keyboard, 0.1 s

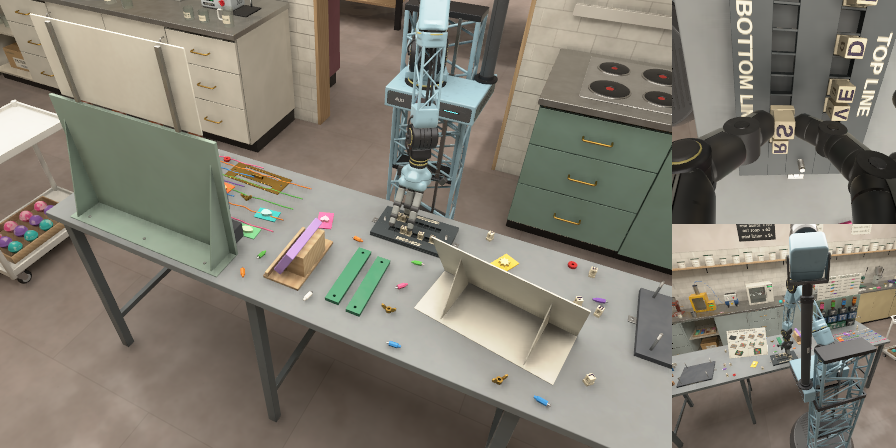R 251 1116 1330, -4 100 -8, -44 -9 -89, 12, tips 0 -19 176, 30 95 176, 0 16 178, -30 106 172. Base. Camera 1192, -1 66 75, 100 1 0

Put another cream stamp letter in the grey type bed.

> f4 s1 x12
